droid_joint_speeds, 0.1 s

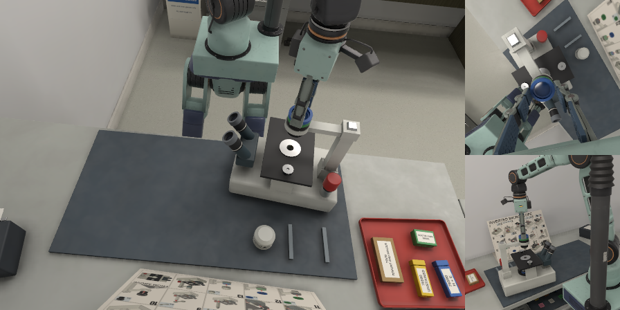R joints -40 8 -16 102 4 70 -47, 410 191 302, 0 3 -100, 94 -35 -1, 51. Torso joints 358. Base. Camera 862 56 767, -56 -1 -83, -9 99 5

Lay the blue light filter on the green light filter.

[-0.03, -0.08, 0.01, 0.10, -0.04, -0.12, 0.04, 0.52, 0.000, 0.000, 0.000, 0.00]
